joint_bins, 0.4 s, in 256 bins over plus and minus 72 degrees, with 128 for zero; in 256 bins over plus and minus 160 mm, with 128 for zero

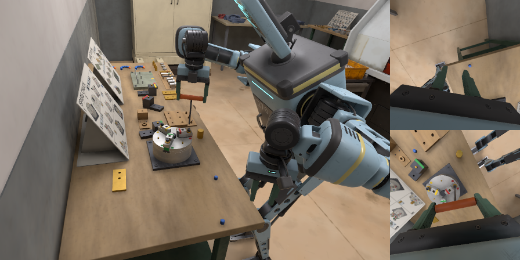R joints 130 16 -75 97 103 -106 -165, 447 -28 252, 0 0 -100, -94 35 0, 89. L joints 133 85 -87 120 -80 104 -83, 383 428 182, 0 0 -100, 87 -49 0, 36. Torso joints 383. Base. Camera 714 813 661, -28 -80 -53, -96 28 8

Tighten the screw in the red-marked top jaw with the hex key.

124 129 127 131 125 130 126 183 128 128 128 128 128 128 128 83 128 128 128 128
